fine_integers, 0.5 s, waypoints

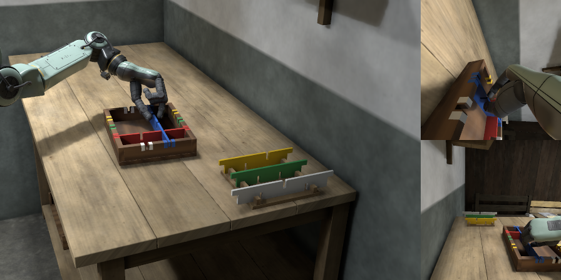R 575 171 59, 9 -64 -76, 99 -4 15, 4, tips 19 40 149, 21 73 150, 8 53 88, -13 49 80. Base. Camera 330 -1229 662, 26 86 -44, 96 -27 3
57536,17058,5891,18527,16917,-5171,367,1901,4004,14873,2105,7270,15030,822,5293,8845,-1348,4865,7958,0,0,0

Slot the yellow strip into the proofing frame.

57449,17077,11198,18531,16920,-5167,254,1905,3930,14842,2092,7263,15005,820,5296,8875,-1346,4866,7970,-9,0,1
